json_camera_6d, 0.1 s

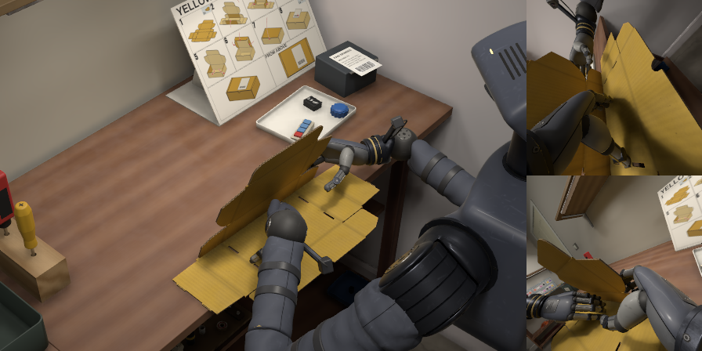R 107 1 1782, -58 68 -44, -81 -53 25, 60, tips 15 9 124, 22 83 125, 4 85 125, -12 85 122, -28 87 109. L 15 133 1727, -46 45 77, -48 60 -64, 96, tips 11 13 122, 21 -107 124, 4 -105 125, -13 -105 122, -28 -103 103. Base. Camera 1227, 1 -76 -64
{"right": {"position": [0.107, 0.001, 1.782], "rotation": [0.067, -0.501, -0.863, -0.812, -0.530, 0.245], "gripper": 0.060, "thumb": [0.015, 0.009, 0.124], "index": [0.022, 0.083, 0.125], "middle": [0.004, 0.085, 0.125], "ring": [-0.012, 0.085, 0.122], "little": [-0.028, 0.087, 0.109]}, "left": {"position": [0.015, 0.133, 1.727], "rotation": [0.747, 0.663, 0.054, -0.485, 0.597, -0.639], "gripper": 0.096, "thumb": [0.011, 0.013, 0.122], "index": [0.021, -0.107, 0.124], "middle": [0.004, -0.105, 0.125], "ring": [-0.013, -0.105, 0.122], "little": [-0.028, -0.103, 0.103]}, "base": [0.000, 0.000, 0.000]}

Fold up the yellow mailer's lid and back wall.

{"right": {"position": [0.115, 0.011, 1.782], "rotation": [0.117, -0.466, -0.877, -0.796, -0.572, 0.197], "gripper": 0.058, "thumb": [0.015, 0.009, 0.124], "index": [0.022, 0.080, 0.125], "middle": [0.004, 0.084, 0.125], "ring": [-0.012, 0.085, 0.122], "little": [-0.027, 0.087, 0.109]}, "left": {"position": [0.010, 0.146, 1.737], "rotation": [0.751, 0.659, 0.037, -0.490, 0.594, -0.638], "gripper": 0.089, "thumb": [0.022, 0.004, 0.125], "index": [0.025, -0.102, 0.125], "middle": [0.004, -0.104, 0.125], "ring": [-0.013, -0.105, 0.122], "little": [-0.028, -0.103, 0.103]}, "base": [0.000, 0.000, 0.000]}
